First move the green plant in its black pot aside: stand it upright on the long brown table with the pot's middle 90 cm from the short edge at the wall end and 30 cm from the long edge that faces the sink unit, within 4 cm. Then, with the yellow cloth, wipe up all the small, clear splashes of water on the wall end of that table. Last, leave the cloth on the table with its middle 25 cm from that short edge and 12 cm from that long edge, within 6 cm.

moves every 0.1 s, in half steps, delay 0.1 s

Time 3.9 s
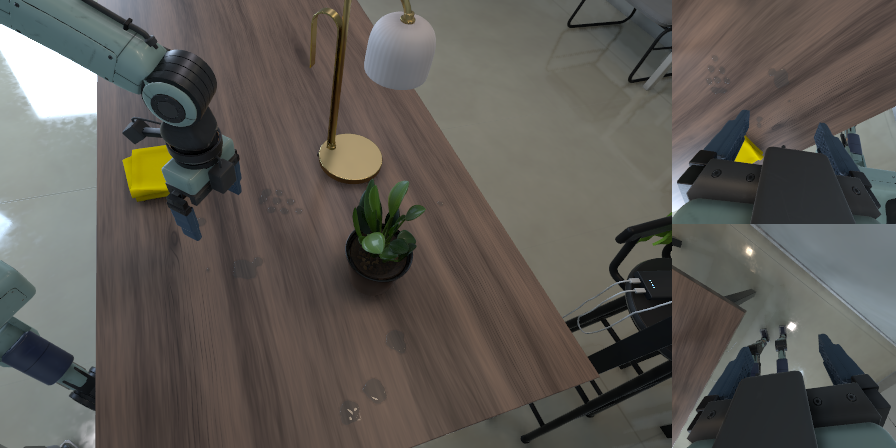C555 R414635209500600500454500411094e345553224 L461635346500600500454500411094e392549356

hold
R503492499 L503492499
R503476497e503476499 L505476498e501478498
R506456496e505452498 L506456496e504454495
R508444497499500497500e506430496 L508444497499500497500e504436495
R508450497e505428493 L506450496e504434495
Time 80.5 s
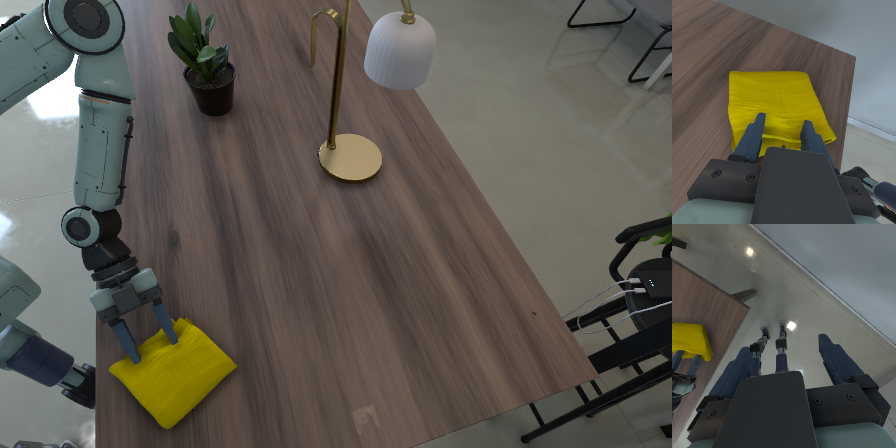C555 R414623209500600500454500411094e346536223 L438677303542561433415500447052e417584390

L531444518500500500540e459436508
L538418528504500502540
L535410535508500506512
L523406541514500508500
L512410542517500512500
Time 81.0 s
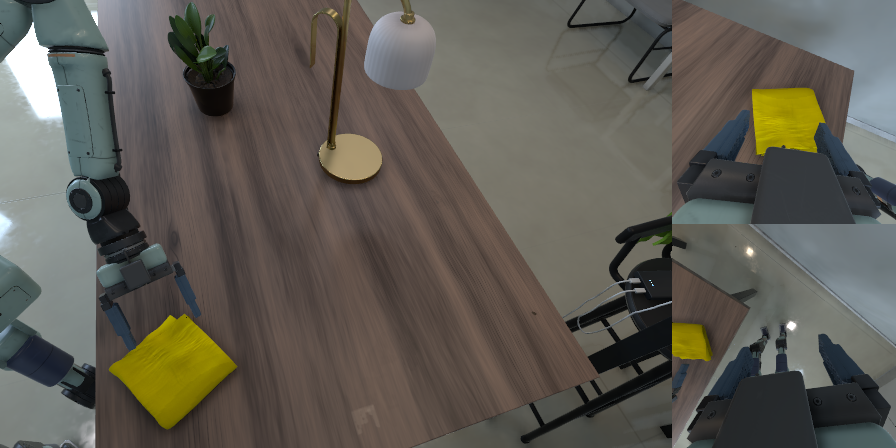C555 R414623209500600500454500411094e346536223 L444662308541565435415500447094e408568390

L509422539517500510500
L515440535514500508500
L514462522508500506500
L510482511
hold
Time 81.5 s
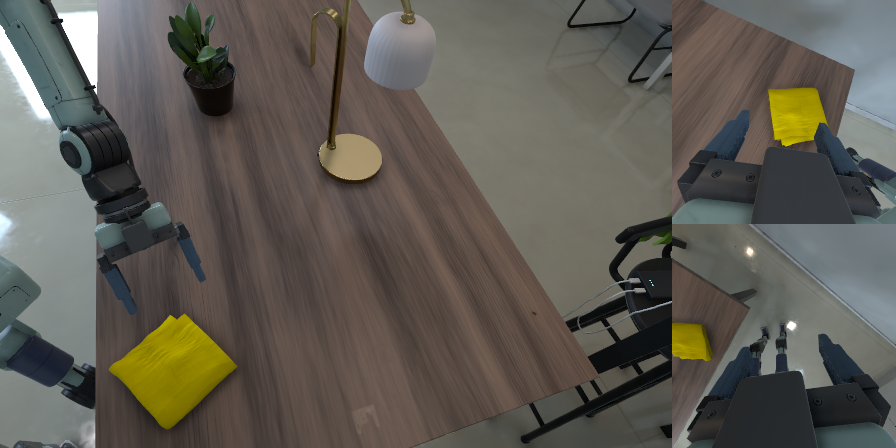C555 R414623209500600500454500411094e346536223 L447648316535574443416499446094e389552389

hold
hold
hold
hold
hold
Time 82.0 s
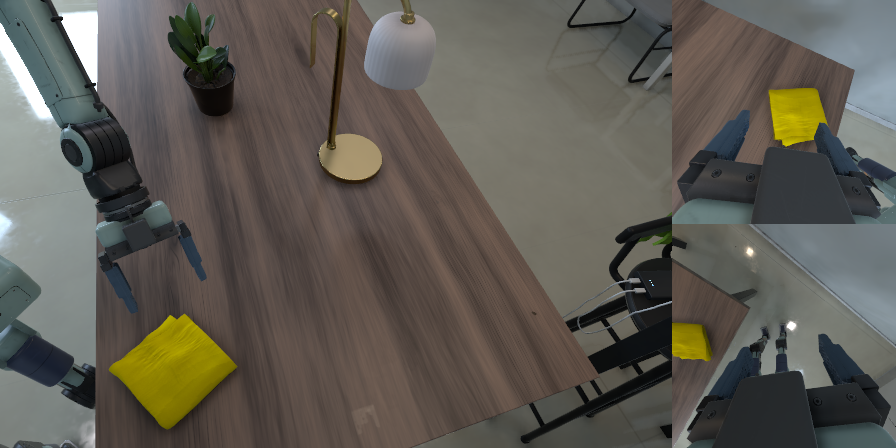C555 R414623209500600500454500411094e346536223 L447647316535574443416499446094e389553389

hold
hold
hold
hold
hold
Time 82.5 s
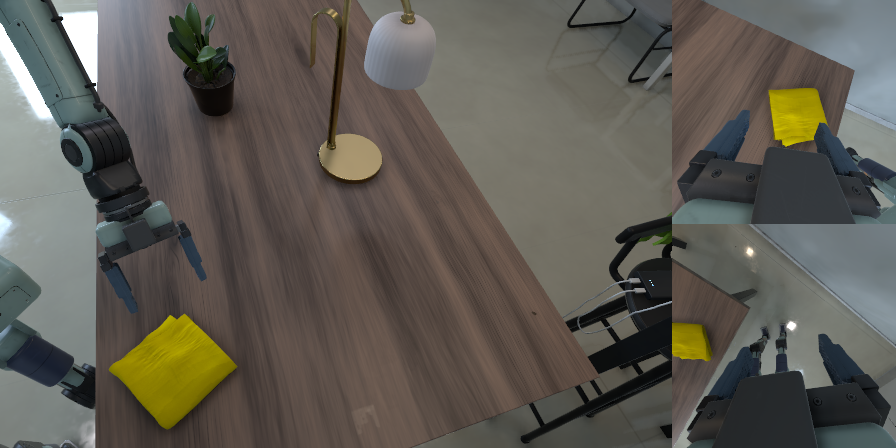C555 R414623209500600500454500411094e346536223 L447647316536574443416499446094e389553389

hold
hold
hold
hold
hold
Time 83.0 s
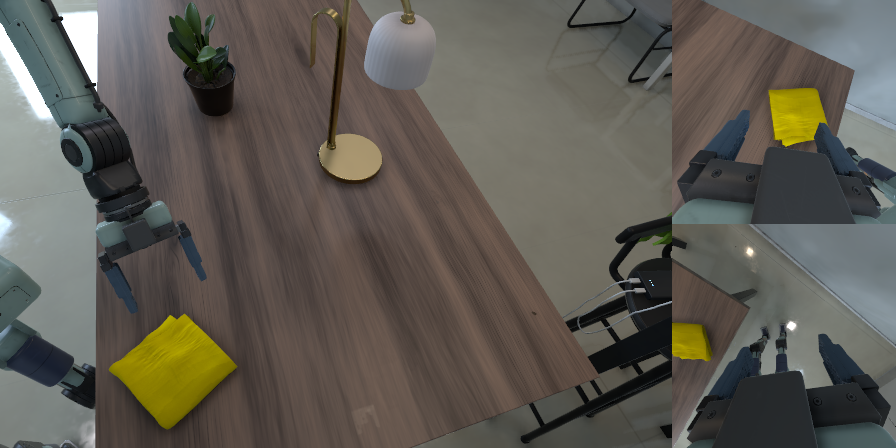C555 R414623209500600500454500411094e346536223 L447647316536574443416499446094e389553389

done
